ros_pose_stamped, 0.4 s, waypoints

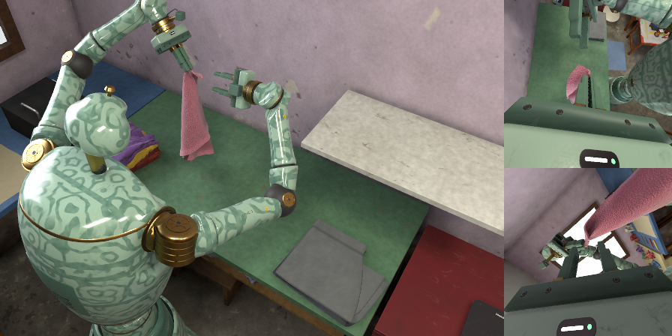R 545 -11 473, 2 99 -14, -43 -12 -89, 36. L 531 93 495, -11 -67 -74, -99 16 0, 3. Base. Camera -350 -753 1296, 57 39 -72, 56 -83 0
right_pose: {position: {x: 0.5452, y: -0.0114, z: 0.4731}, orientation: {x: -0.735, y: 0.172, z: 0.139, w: 0.641}}
right_gripper: {position: 0.0361}
left_pose: {position: {x: 0.5309, y: 0.0932, z: 0.4948}, orientation: {x: 0.602, y: -0.712, z: 0.235, w: 0.274}}
left_gripper: {position: 0.0029}
base: {forward: 0.0000, left: 0.0000, turn_left: 0.000}

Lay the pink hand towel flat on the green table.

right_pose: {position: {x: 0.5472, y: -0.0069, z: 0.4742}, orientation: {x: -0.722, y: 0.199, z: 0.170, w: 0.641}}
left_pose: {position: {x: 0.5305, y: 0.0939, z: 0.4952}, orientation: {x: 0.596, y: -0.718, z: 0.232, w: 0.277}}
left_gripper: {position: 0.0011}
